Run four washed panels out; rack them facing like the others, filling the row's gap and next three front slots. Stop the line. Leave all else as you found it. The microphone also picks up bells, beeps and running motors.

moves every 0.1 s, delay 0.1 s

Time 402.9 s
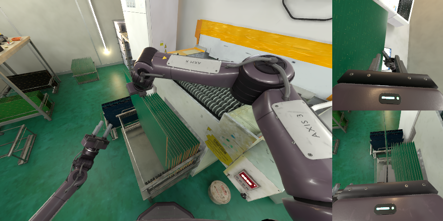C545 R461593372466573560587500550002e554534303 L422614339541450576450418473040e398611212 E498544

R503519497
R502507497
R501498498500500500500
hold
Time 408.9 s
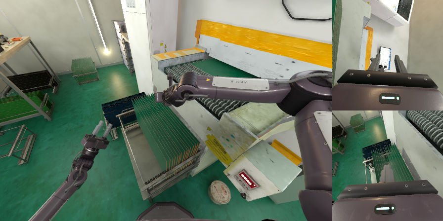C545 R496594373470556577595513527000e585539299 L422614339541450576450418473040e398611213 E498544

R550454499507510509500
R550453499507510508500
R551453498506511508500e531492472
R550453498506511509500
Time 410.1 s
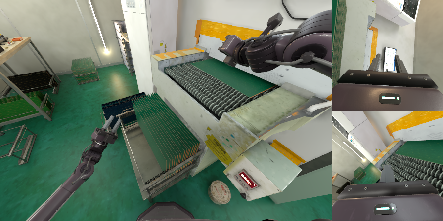C545 R561533372498521598588547491000e622536263 L435614349545457578457413476040e397611219 E498544

R555459490508511509500 L535499524496500506500
R557463488508512509500 L536499524496500506500
R558466485509513510500 L536499524496500507500
R559470482509513510500 L534498524496500507500
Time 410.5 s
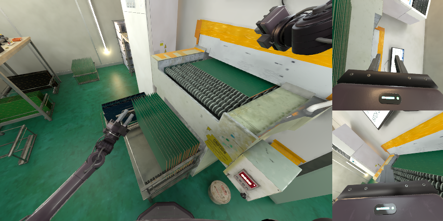C545 R586516367513511599578561483000e627539253 L450613360549465580465408481040e398613230 E498544

R560474480509513510500 L534498524496500507500
R561478477509513511500 L534499524496499507500
R561482474509513511500 L534499524496499506500
R561485472509513510500 L534499524496500506500
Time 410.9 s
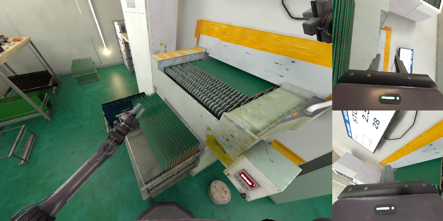C545 R613505358531501595562575479000e630545243 L466613371551475582475404486040e403615241 E498544

R560487471509513510500 L534499524496500507500
R560488471509513511500 L534499524496500507500
R560489471509513511500 L534498524496500506500
R559489470509514510500 L533499524496500506500
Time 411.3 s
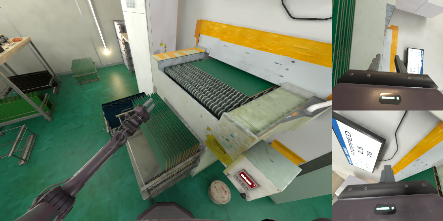C545 R640500346549495587545587479000e631552233 L481613383553485583485401492040e411615254 E498544

R559489470509514510500e500510492 L531499522497500506500
R560489470510513511500 L528499519497500506500
R560489470510513511500 L521499514497500505500
R559490472509513510500 L509498507
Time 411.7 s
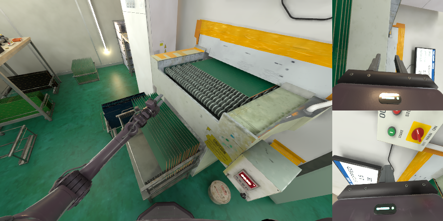C545 R664497335565494576528595484000e631556229 L494613391554493584493400496040e420613266 E498544

R554490480507511508500 L501499501
R544493498504507505500
R531495509502503502500
R514498507501501500500
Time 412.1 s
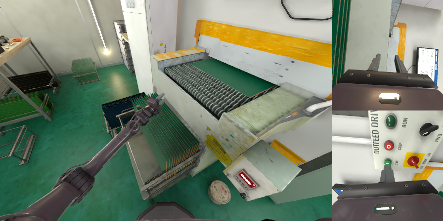C545 R690493329577496564513599491000e631554231 L496613394554495584495400498040e422612268 E498544

hold
R497497498
hold
hold
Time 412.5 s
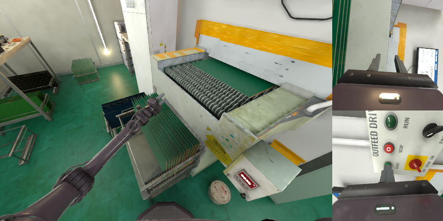C545 R692493330577495564513599491000e631553232 L496613393554495584495400498040e422612268 E498544

hold
R498500500 L499500499
R496501500 L498501499
hold
hold
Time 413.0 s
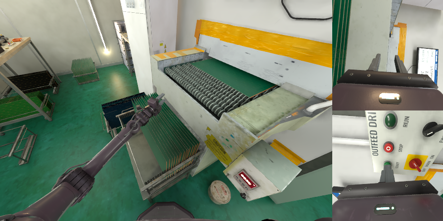C545 R692494330577495564513599491000e631553232 L496613393554495584495400498040e422613268 E498544

hold
R501496500
R504494502
R504495503
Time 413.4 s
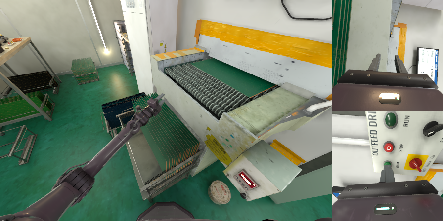C545 R693493331577495563513599491000e631553232 L496613393554495584495400498040e422613268 E498544

R503497503
R503498502
R503498502
R503498502
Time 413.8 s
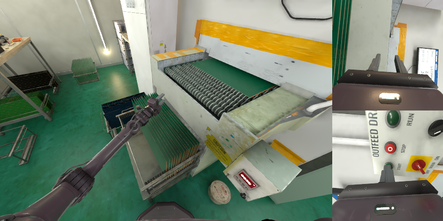C545 R695492332577495564513599491000e631551234 L496613393554495584495400498040e422613268 E498544

R502499502
R501499502
hold
R495499497
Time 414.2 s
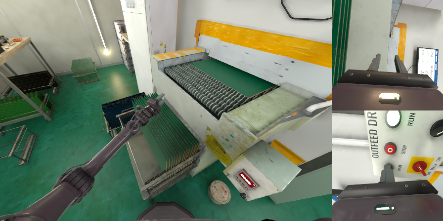C545 R696492334577495563513599491000e631551235 L496613394554495584495400498040e422613268 E498544

R492499491
R496499478
R503499467
R512498466
